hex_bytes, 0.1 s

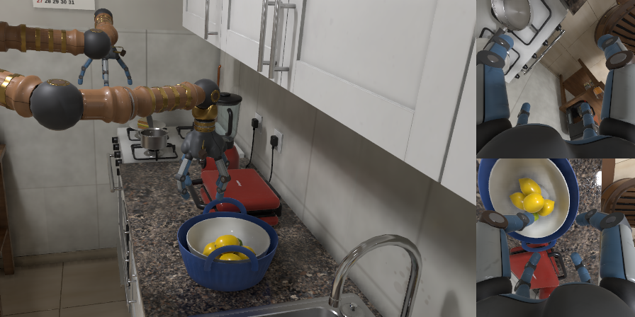R -64 586 1273, 2 100 -1, -73 2 69, 114, tips 0 -68 179, 65 0 179, 0 65 179, -65 0 179. L -580 487 2158, 0 100 0, 29 0 -96, 195, tips 0 110 179, 110 0 179, 0 -110 179, -110 0 179. Camera 831, 2 36 93, 100 -7 0

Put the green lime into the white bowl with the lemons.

8918677DB7F880280455C8008008008008008008008008008008008008007FF800800800800000800800800800800800800800800800800800
